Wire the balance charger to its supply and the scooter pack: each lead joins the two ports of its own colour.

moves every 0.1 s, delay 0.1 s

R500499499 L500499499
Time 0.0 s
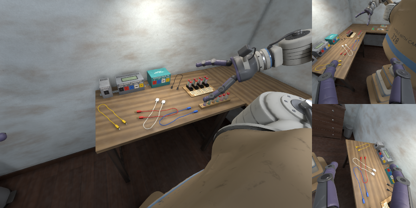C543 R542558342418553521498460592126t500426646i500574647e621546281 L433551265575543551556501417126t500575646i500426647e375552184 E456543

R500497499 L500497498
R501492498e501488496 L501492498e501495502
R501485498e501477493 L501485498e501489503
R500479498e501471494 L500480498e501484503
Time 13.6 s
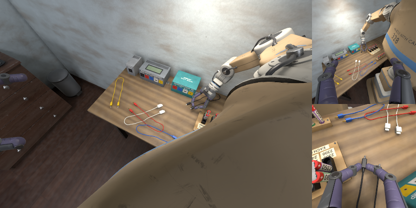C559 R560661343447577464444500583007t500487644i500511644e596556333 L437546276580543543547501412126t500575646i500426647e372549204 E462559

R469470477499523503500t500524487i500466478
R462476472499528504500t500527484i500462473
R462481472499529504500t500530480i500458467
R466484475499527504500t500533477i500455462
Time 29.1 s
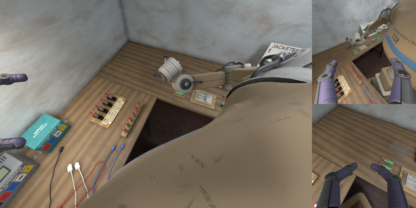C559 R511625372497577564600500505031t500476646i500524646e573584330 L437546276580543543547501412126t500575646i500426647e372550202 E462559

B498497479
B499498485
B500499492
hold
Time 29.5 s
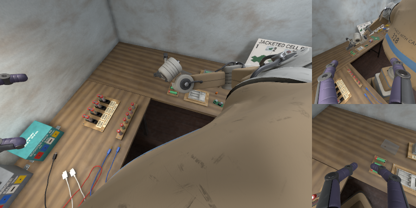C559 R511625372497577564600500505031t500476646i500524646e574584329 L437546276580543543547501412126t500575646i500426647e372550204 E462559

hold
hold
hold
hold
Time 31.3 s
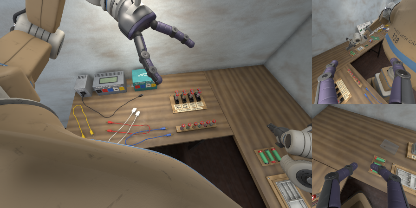C559 R632625275558577527543500410031t500476646i500524646e617584200 L515546307570543443436501423126t500575646i500426647e424550339 E530559

E557500
hold
hold
hold
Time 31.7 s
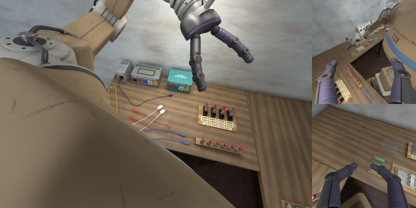C559 R639625232564577508512500401031t500476646i500524646e600584165 L538546298548543424415501447126t500575646i500426647e461550357 E548559

hold
hold
hold
L498504502500498500500t500497500i500504500e493500501
L496511507500496500500t500488500i500512500e482500502
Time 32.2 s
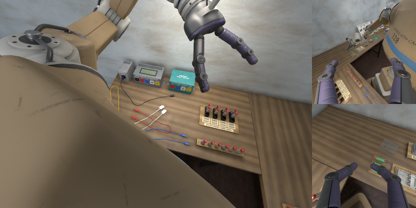C559 R639625230564577507511500401031t500476646i500524646e599584163 L538547298548543423415501448126t500574646i500426647e462550358 E549559

L494522514501493501500t500488500i500512500e473507500
L492532521501490501500t500490500i500511500e466512498
L490542527501487501500t500493500i500511500e461520494
L490547531502486501500t500495500i500511500
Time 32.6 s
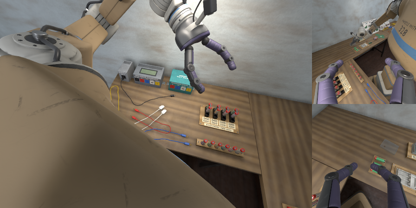C559 R639625230564577507511500401031t500476646i500524646e599584163 L537557305556544430421500438104t500561646i500441647e452552358 E549559

L489551533502484501500t500495500i500511500
L490550532502484502500t500494500i500511500
L490550532502484502500t500493500i500511500
L490551532502484502500t500492500i500511500
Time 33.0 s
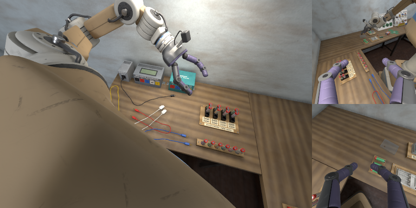C559 R639625230564577507511500401031t500476646i500524646e600584163 L533579319569547444437500422082t500553646i500454647e433559353 E549559

L490551532502484502500t500492500i500512500
L490551532501484502500t500492500i500512500
L491549532501484502500t500492500i500512500
L491551532501483502500t500492500i500506500
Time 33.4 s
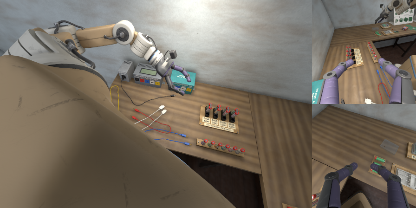C559 R639625230564577507511500401031t500476646i500524646e600584164 L530601334578550462456500410058t500543646i500468647e422560348 E549559

L491550531501484502500t500489500i500506500
L491550531501484502500t500488500
L491551532501483502500i500501500
L492550531501484502500t500489497i500518495
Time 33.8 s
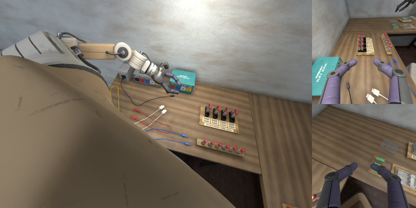C559 R639625230564577507511500401031t500476646i500524646e600584164 L526623349583552481478500402038t500530647i500475647e418566343 E549559

L492552531501484503500t500496500i500501500
L493555530500484503500
L494555527500485502500t500501501
L495552523501487501500
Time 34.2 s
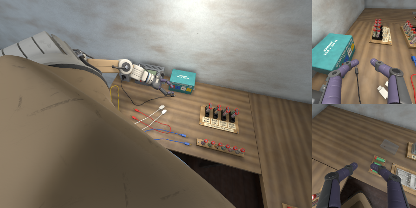C559 R639625230564577507511500401031t500476646i500524646e600584164 L522647363583555500500499400030t500524646i500478647e421577338 E549559

L497537516501491501500
L499519509500494501500
L501506504
hold
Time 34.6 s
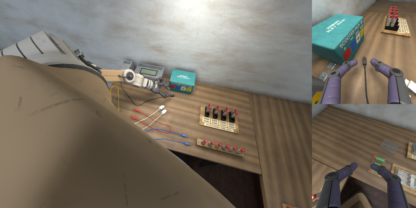C559 R639625230564577507511500401031t500476646i500524646e600584164 L521661370582556509512500401032t500524646i500476647e428586333 E549559

hold
hold
L500498499
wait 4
L500497498
hold
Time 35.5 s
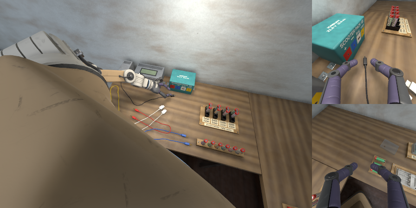C559 R639625230564577507511500401031t500476646i500524646e600584164 L521661370582557510512500401032t500524646i500476647e429587333 E549559

L499497499
hold
hold
L502503498t500499500i500502500
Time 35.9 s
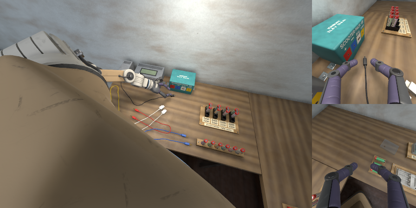C559 R639625230564577507511500401031t500476646i500524646e600584164 L521660370582557510512500401032t500524646i500476647e428586333 E549559

L504509498t500495499i500508498
L507517498t500499500i500502500
L509522498i500499500
L508519498t500501500
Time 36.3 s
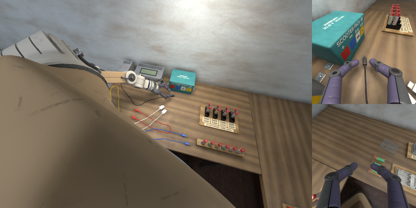C559 R639625230564577507511500401031t500476646i500524646e600584164 L523664369582556510512500401024t500521646i500481646e432589333 E549559

L506513498
L502506499
L500501499500499500500
hold
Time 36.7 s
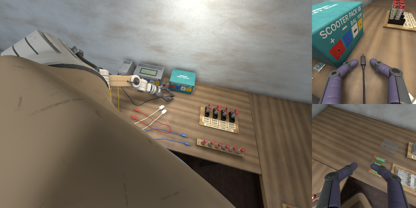C559 R639625230564577507511500401031t500476646i500524646e600584164 L525671369582556510512500401028t500522646i500478647e439592331 E549559

hold
L499500499
L499501499
L499502499
